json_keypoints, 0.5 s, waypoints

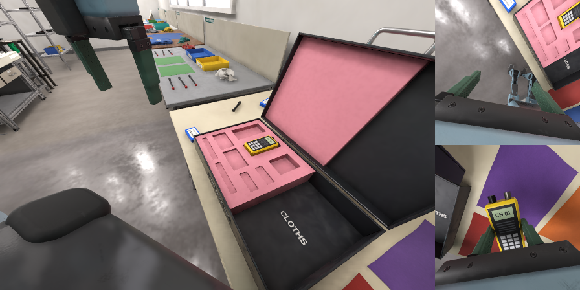R 349 -363 145, 0 0 -100, -1 -100 0, 55. L 365 274 321, 0 0 -100, 0 -100 0, 110. Base. Head 25 44. Camera 210 33 425, 65 30 -70, 42 -91 0
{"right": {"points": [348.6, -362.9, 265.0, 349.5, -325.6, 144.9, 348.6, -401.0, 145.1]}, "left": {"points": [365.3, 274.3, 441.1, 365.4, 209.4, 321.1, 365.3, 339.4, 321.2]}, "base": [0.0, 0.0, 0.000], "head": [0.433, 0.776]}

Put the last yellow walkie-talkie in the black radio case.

{"right": {"points": [348.9, -361.6, 265.9, 349.7, -329.5, 145.8, 348.9, -394.9, 146.1]}, "left": {"points": [365.7, 275.8, 440.7, 365.7, 210.8, 320.7, 365.7, 340.8, 320.7]}, "base": [4.3, 28.0, -0.034]}
